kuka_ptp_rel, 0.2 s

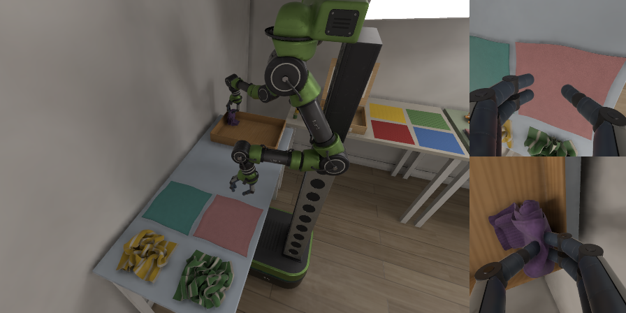R joints 30 23 67 -10 -106 -31, 550 -480 906, 36 0 -93, 93 0 36, 2, tips 0 -17 144, 12 3 146, -12 2 146. L joints 10 -41 133 -5 -113 -11, 212 245 943, 32 1 -95, -95 1 -32, 35, tips 0 26 146, 12 -26 146, -12 -25 147. Torso joints 771. Base. Camera -19 896 1760, 27 -70 -66, -93 -36 0

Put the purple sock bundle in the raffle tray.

R: PTP_REL {A1 1.43, A2 -4.11, A3 4.76, A4 1.35, A5 3.01, A6 -1.06}
R: GRIP(0.0)
L: GRIP(35.2)
